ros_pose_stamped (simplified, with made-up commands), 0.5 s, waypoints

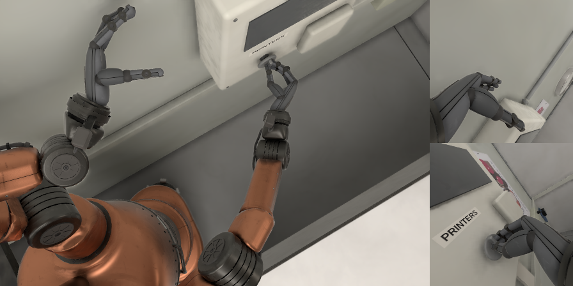R 618 280 1363, -7 100 0, 100 7 -5, 2, tips 11 30 104, 18 43 105, 3 45 105, -10 45 102. L 357 303 1727, 100 0 8, 1 -98 -20, 81, tips 13 10 103, 18 -89 104, 3 -89 105, -11 -90 102. Camera 356 49 2292, 6 13 -99, 90 -43 0
right_pose: {position: {x: 0.6176, y: 0.2800, z: 1.3634}, orientation: {x: -0.495, y: -0.504, z: -0.468, w: 0.531}}
right_gripper: {position: 0.0018}
right_thumb: {thumb_x: 0.0109, thumb_y: 0.0297, thumb_z: 0.1040}
right_index: {index_x: 0.0178, index_y: 0.0434, index_z: 0.1047}
right_middle: {middle_x: 0.0025, middle_y: 0.0448, middle_z: 0.1050}
right_ring: {ring_x: -0.0097, ring_y: 0.0447, ring_z: 0.1023}
left_pose: {position: {x: 0.3571, y: 0.3028, z: 1.7271}, orientation: {x: -0.676, y: 0.072, z: -0.730, w: 0.074}}
left_gripper: {position: 0.0806}
left_thumb: {thumb_x: 0.0126, thumb_y: 0.0103, thumb_z: 0.1033}
left_index: {index_x: 0.0178, index_y: -0.0890, index_z: 0.1043}
left_middle: {middle_x: 0.0034, middle_y: -0.0895, middle_z: 0.1053}
left_ring: {ring_x: -0.0106, ring_y: -0.0901, ring_z: 0.1021}

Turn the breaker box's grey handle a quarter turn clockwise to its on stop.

right_pose: {position: {x: 0.6203, y: 0.2809, z: 1.3554}, orientation: {x: -0.580, y: -0.402, z: -0.360, w: 0.610}}
right_gripper: {position: 0.0000}
right_thumb: {thumb_x: 0.0137, thumb_y: 0.0659, thumb_z: 0.0830}
right_index: {index_x: 0.0164, index_y: 0.0263, index_z: 0.0957}
right_middle: {middle_x: 0.0039, middle_y: 0.0368, middle_z: 0.1007}
right_ring: {ring_x: -0.0081, ring_y: 0.0314, ring_z: 0.0950}
left_pose: {position: {x: 0.3571, y: 0.3034, z: 1.7269}, orientation: {x: -0.676, y: 0.071, z: -0.730, w: 0.074}}
